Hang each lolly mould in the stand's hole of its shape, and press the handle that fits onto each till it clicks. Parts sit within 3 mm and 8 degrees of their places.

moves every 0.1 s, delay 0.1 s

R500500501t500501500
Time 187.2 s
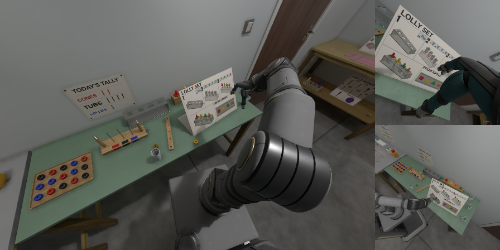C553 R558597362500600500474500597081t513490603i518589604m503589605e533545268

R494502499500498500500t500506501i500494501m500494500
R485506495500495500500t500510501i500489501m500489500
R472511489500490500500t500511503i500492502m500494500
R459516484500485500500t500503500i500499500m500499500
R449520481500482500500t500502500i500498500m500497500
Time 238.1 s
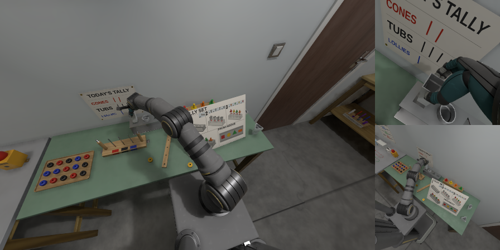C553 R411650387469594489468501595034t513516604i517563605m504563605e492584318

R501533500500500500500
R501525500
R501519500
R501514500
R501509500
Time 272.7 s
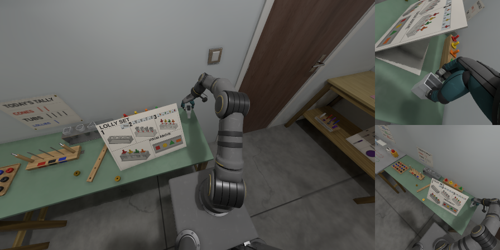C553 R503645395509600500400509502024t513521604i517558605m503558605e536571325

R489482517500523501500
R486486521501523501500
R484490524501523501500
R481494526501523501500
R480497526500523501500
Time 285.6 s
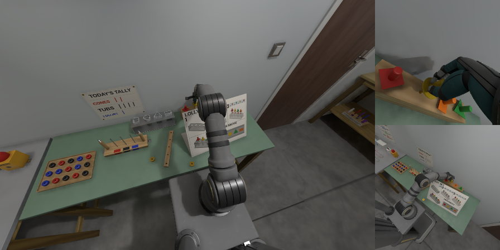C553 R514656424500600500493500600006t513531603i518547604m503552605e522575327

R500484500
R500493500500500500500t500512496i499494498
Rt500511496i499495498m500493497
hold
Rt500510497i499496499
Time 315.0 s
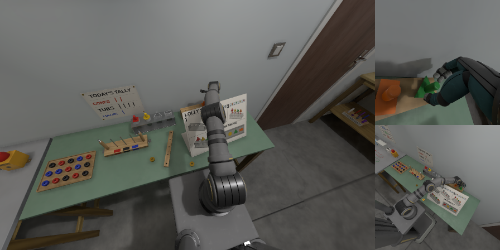C553 R550664436500600500544500590037t513515604i518564606m504564605e528595337

hold
hold
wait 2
Rt500505501i500494500m500494500
Rt500511501i500488500m500489500
Rt500512500i500487500m500488500
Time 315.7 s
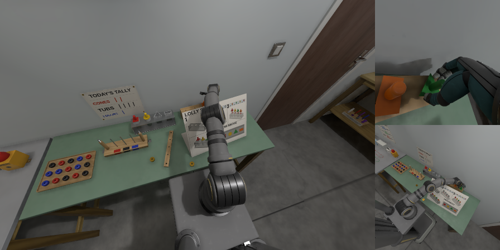C553 R549667436500600500544500590035t513515604i518563606m504562605e528598337

Rt500508500i500493500m500494500
Rt500505500i500496500m500496500
Rt500503499i500496499m500498499
Rt501513496i499490497m500494498
Rt502520492i499486494m500492497
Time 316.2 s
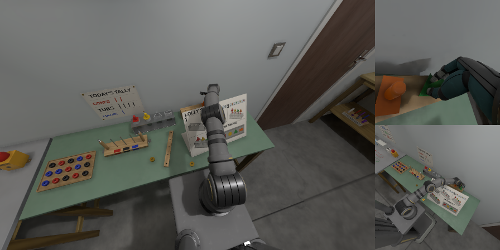C553 R549667436500600500544500590012t513527605i518550606m504552606e528597337

R500494500t501516494i499489496m500493498
R500484500t500509497i500494498m500495498
R500471500t500506498i500496499m500496499
R500462500t500505499i500497499m500497499
R500459500t500504499i499498500
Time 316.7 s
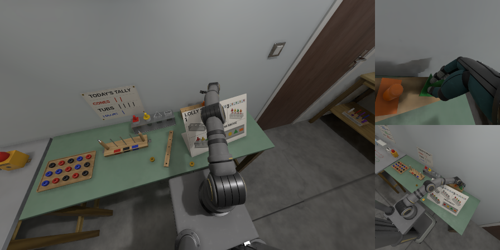C553 R549663436500600500544500590008t513528604i518547605m503550605e527595337

R500464499t500503499i499499500m501498499
R501473499
Rt500502499i500499499
hold
Rt499502500
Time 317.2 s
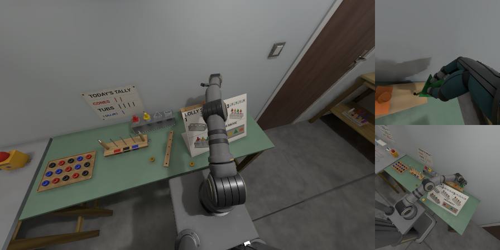C553 R550650436500600500544500590010t513527604i518548605m504551606e528589335

Rt500505499
Rt500508498i500497499m500497499
R499497500
R496484499t500506498
R490471497500499499500t500505499i500498500
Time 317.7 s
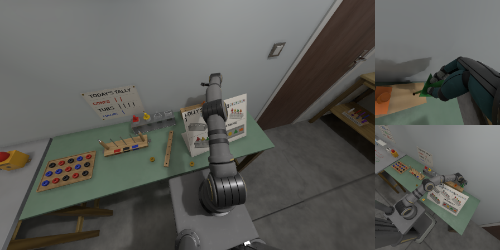C553 R550649436500600500544500590009t513528604i518548605m504551606e528589335

R475465491500498499500t500504499e480477488
R458469485
R444480480500498500500t500503499i499499499
R437490477499498500500
R434497476499498500500t500502500m500498499
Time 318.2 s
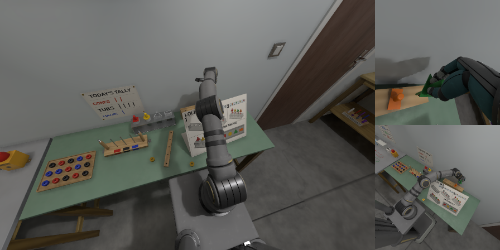C553 R538638432501600500542499591009t513527604i518548605m504551606e519580330

R434499476499498500500t500503499i500499500m500497499
R433500476499498500500t500506499i500498500
R434500476499498499500
R433500477499497499500t500504499
R434500477i500499499
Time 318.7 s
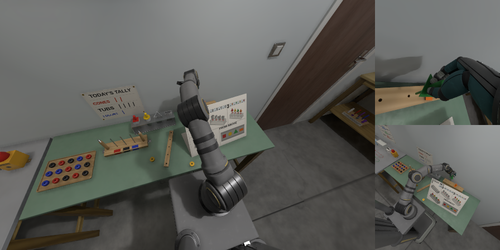C553 R511638422501600500539500592009t513527604i518548605m503550606e505574321

R434500477499498500500t499502499
R434500476499498500500t499501500i500501500m500498499
R434500476
R434500476500498500500t500504499i500499500
R434500477500497500500t500503499
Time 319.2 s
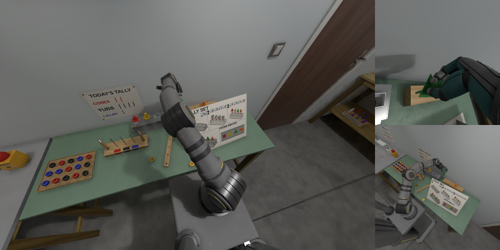C553 R483638413502600499536501593011t512526605i518548605m503550606e494575313

R434500477
R436500478499497500500t500501500
R441500479
R453500483t500503499
R467500488t500503499
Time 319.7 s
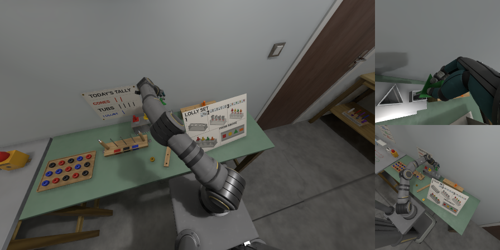C553 R458638404502600499533501594010t512526605i518548605m503550606e486582309

R483499494t500502499m500499499
R493499497t500502499
R499499500t500505499m500498499
Rt500508498i500496499m500497499
R501500501500499500500t501512497i499494498m501496499
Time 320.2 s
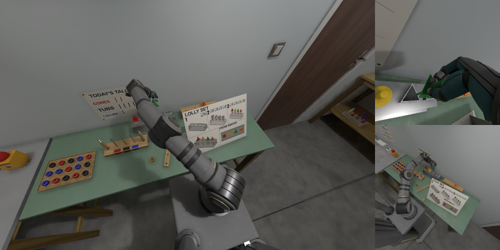C553 R447638400502600498533501594010t512526604i518548605m503550605e484586310

Rt501510497m501495498
Rt500507498i500496498
Rt500503499i500498499m500497499
Rt500502499
R502499500i500499500
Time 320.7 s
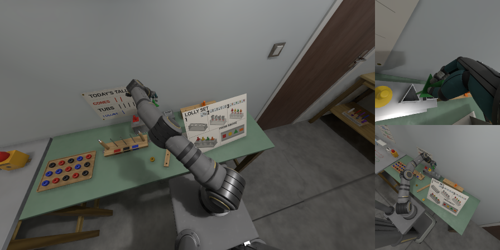C553 R447638400502600498532501595008t513528604i518547605m504551605e484586310

Rt500504499
R502499500t500506499i500498500
Ri500497499m500497499
hold
Rt500504499i500498499
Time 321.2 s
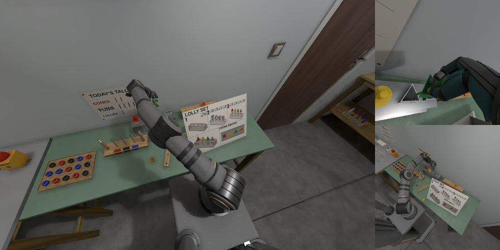C553 R447638400502600498532501595009t513527604i518547605m503551606e484585310

Rt500503499i500499500
hold
R501506500501501500500t500502500i499500500m500498499
R501517500502501498500
R501528500503501497500t500501500
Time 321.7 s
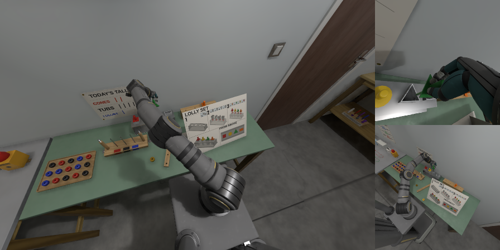C553 R447638400502600498532501595009t513527604i518547605m503550606e484585309

R501535500
R501537500m500499500
R501537500
R501533500i500501500
R501526500
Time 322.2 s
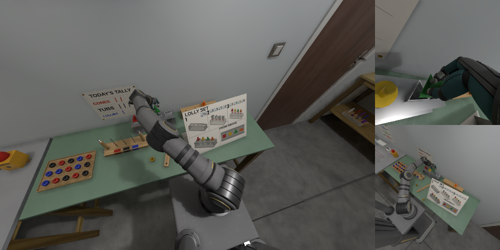C553 R447652400505600501533497594010t513526605i517547605m503551606e481591309

R501519500
R501514500
R501511500
R501509500
R501507500
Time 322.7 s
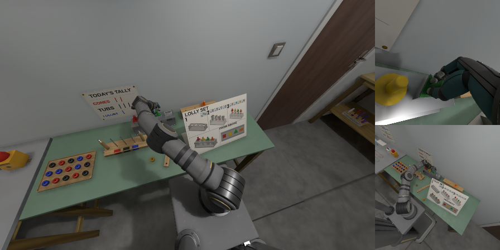C553 R447661400505600501533497594011t513526605i517548605m503551606e480595309

R501507500
hold
R501507501
R501504501
R501500501
R501496501i500499500
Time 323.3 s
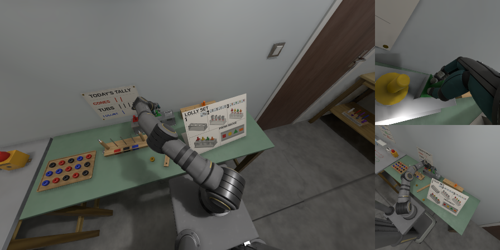C553 R447661400504600501533497594010t512527605i517548605m503551606e480595310

R501492500
R501490500
hold
hold
hold
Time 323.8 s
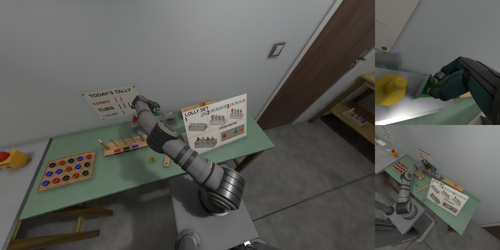C553 R447659400505600501533497594011t513526605i517548605m503551606e480594309

hold
R501504500
R501508500
R501508500
hold
R501501501
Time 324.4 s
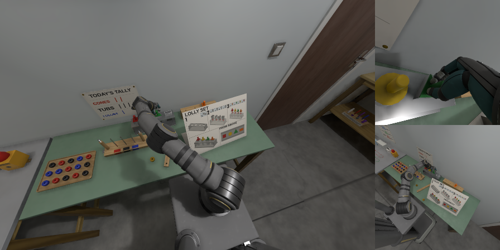C553 R447661400505600501533497594011t513526605i517548605m503551606e480595309

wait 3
Rt500501500m500499500
Rt499500500m500501500
Rt500499500i500501500
Rt500498500i500502500m500502500
Rt500497500i500503500m500503500
Rt500496500i500504500m500503500
Rt500490500i500510500m500508500
Rt500486499i500513500m500510499
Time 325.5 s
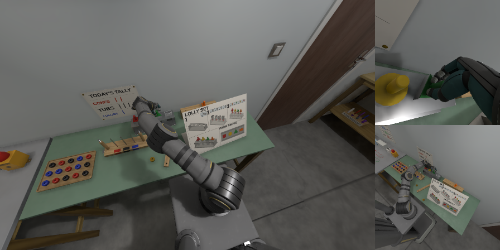C553 R447661400505600501533497594014t512525605i517550605m503553606e480595310

Rt501486499
Rt501489499
R501499500t500499500m501502500
Rt500505500
Rt500506501
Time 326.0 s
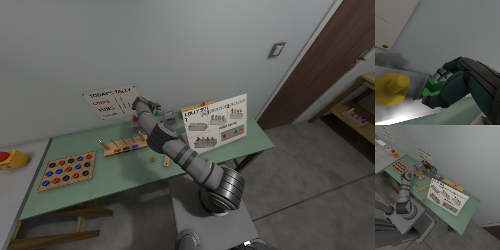C553 R447661400505600501533497594042t513509604i517563605m503563605e480595310

hold
R501491500
R501476500
R506460502500501500500
R515450505500503501500
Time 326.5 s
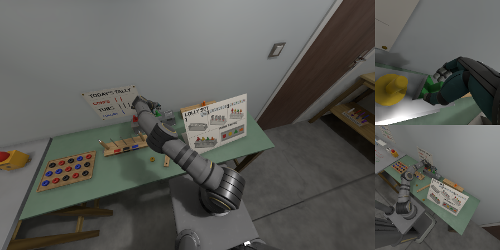C553 R447659400505600501533497594037t513515605i517563605m504564605e480594309

R530454511500505501500e510475498
R546470517500506501500
R559486521500506501500
R566496523500505501500
R568498523500505501500
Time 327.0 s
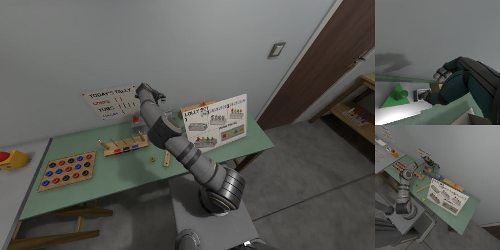C553 R460644405504600501539498592036t513515605i517563605m504564605e484584309

R568499523500505501500
R568499523500506501500
R568500523500506501500
R568500523500506501500
R568500523500505501500
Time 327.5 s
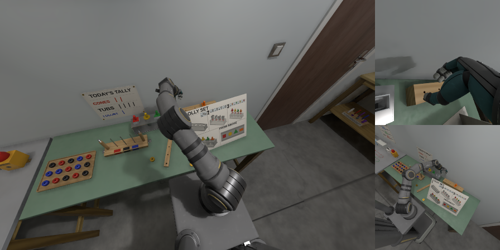C553 R487643414502600501546499589036t513515605i517563605m504564605e493579315

R568500523500505501500
R568499523500505501500
R567500523500506501500
R566500523500505501500
R557500520500505501500
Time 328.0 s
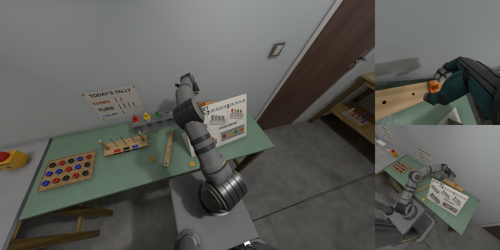C553 R512643423501600500551500586036t513515605i517563605m504564605e504579324

R545499515
R528500509500502500500
R515499505
hold
hold
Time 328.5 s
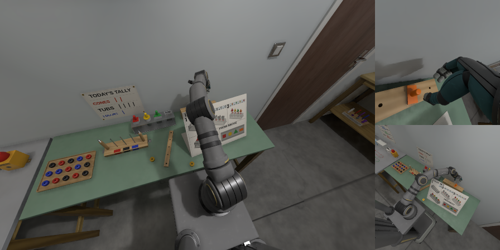C553 R532644430500600500556500583036t513515605i517563605m504564605e513583330

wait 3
R500500499
hold
hold
R500500500
hold
hold
R500512500
R500525501
R500538501
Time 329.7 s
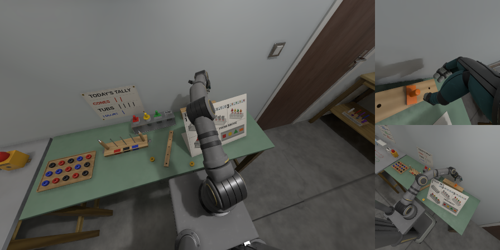C553 R532644430500600500556500583036t513515605i517563605m504564605e513583330

R500543502
R500543501
R500539500
R500532500
R501524500
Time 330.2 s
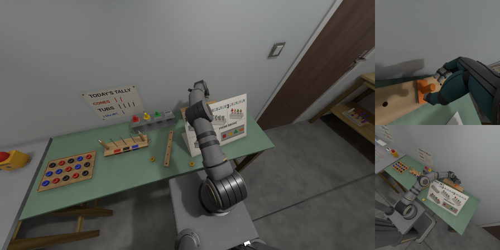C553 R532661430500600500556500583036t513515605i517563605m504564605e513590333

R501515500
hold
hold
hold
hold
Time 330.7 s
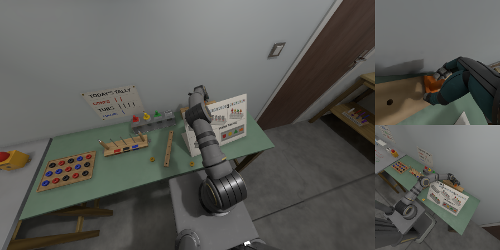C553 R532667430500600500556500583036t513515605i517563605m504564605e512594334

Rt500506500i500495500m500495500
Rt500511500i500489500m500489500
Rt500512500i500488500m500488500
Rt500504499i500498500m500499500
Rt501512497i500493498m500497499
Rt499503500i500497500m500497500
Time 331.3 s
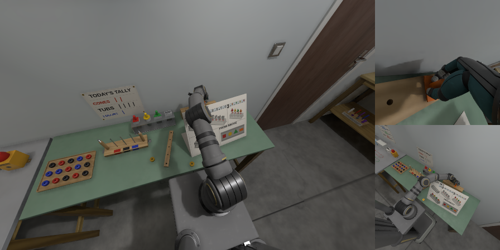C553 R532667430500600500556500583016t513525605i517553605m504554605e512594334

Rt500508498i500493498m500496499
Rt501515494i500489496m500494498
Rt503523490i499486494m500493497
Rt502521490m500492497
R500493500t502521490i499486494m500490496
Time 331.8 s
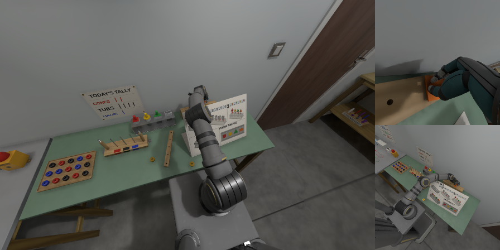C553 R532667430500600500556500583007t514531603i517549604m503552605e512594334

R501483500
R501471500t502520491i500486495
R501462500t501518492i500487495m501491496
R500460500t501516493i500489496m501492497
R500464500t501513495i500491497m501493498
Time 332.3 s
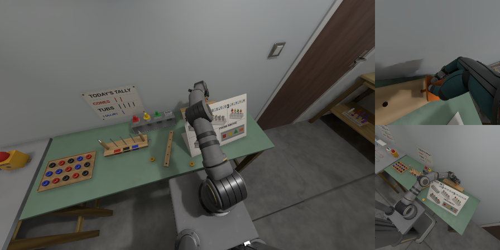C553 R532658430500600500556500583006t514532603i517548604m503552605e513590332

R500473500t500511496i500493497m501494498
Rt500509497i500494498
Rt500507498i500495499m501496498
Rt499506498i500496499
Ri500497499
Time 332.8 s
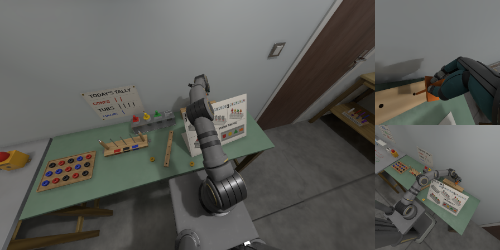C553 R532650430500600500556500583008t513530604i517548605m503552605e513585331

Rt499506498
R500498500500499500500t500507498
R499489499500493500500t500508497i500496498
R496480498501486500500t500510496i500495498m500495498
R492476496500480501500
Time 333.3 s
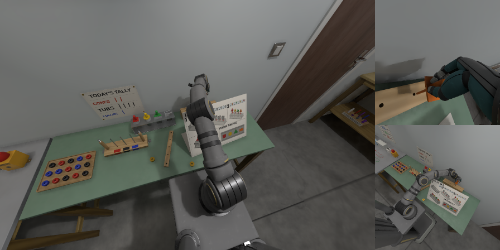C553 R532648430500600500553500585008t513530604i518548604m504552605e514585331

R486478494500477501500t501513495i499493497m500494497
R480484492500476501500t501515494i499492497m500493497
R474489490500476500500t501516494i499491497
R469494488500476500500t501517493i500490496m501492496
R466497487500476501500
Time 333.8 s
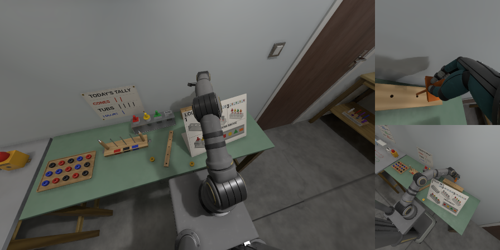C553 R526641428499600500526500596006t513531603i517548604m503552605e518574326

R465499486500476501500t501516494i500491497m501491497
R465499486500476501500t501514495i499494498
R465499486500476501500i499495498
R465499486500476501500t500511496i499496498m501492496
R464499486500476501500t500507497i499498499m501493497e507495497
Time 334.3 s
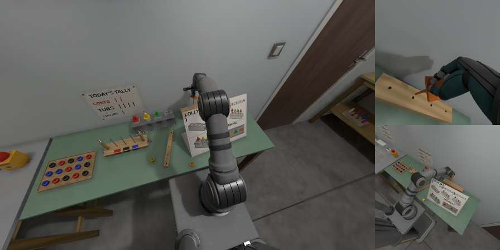C553 R510641422499600500489500599005t513532603i518546604m503552606e521568322

R465499486500476501500t500505498i499500500m501494497
R465499486500476501500t500504499i500501500m500495498
R465500486500476501500t500507498i500499500m500493497
R465500486500476501500t501510497i500497499
R464500486500476501500i500496499
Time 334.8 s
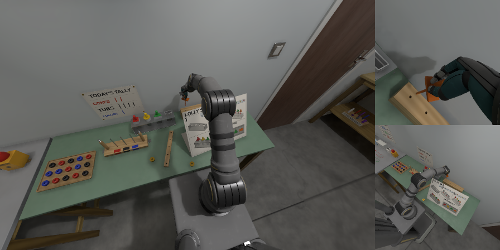C553 R495641416498600500456499590007t513531604i518547604m503552605e524567321

R465500486500477501500m501492497
R465499487500477501500t500508497i500497499
R465499487500476501500t500507498i499499500m501493498
R465499487500476500500t499506499
R465500486500476500500t499505499i499500500m500494498
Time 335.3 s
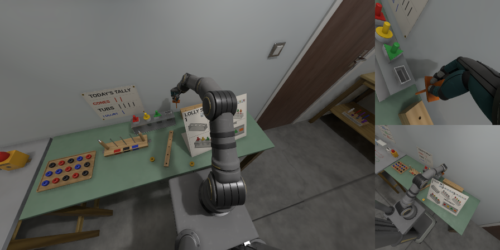C553 R480641410498600499428499570006t514531604i518547605m504552606e526569324

R466500486500477501500t499504499i500501500
R469500487500479501500t500502499i500502500m500496498
R474500490500482501500t500501499
R483499493500488501500t500501500m500497499
hold
